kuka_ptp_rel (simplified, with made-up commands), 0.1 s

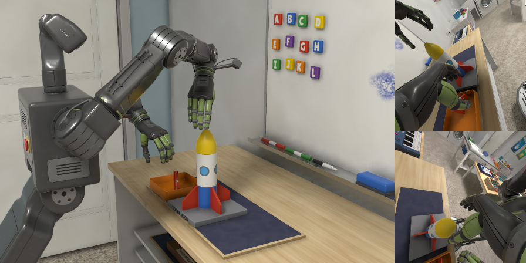R joints 132 -4 -134 65 -39 114 -13, 453 -79 312, -1 -1 -100, -55 -83 1, 90, tips 15 -6 124, 21 99 126, 4 99 125, -13 99 122, -28 99 105. L joints 53 60 -54 136 80 -55 -1, 346 91 157, 8 -19 -98, -34 92 -21, 70, tips 15 -4 124, 21 -89 126, 4 -89 125, -12 -90 121, -27 -90 109. Torso joints 427. Base. Camera -184 -1321 643, 42 87 -25, 90 -44 -1

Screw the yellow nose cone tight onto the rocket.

R: PTP_REL {A1 2.77, A2 3.97, A3 1.36, A4 6.62, A5 -3.17, A6 -1.46, A7 -3.44}
L: PTP_REL {A1 -0.07, A2 0.10, A3 0.02, A4 -0.01, A5 0.07, A6 0.10, A7 -0.13}
L: GRIP(70.0)
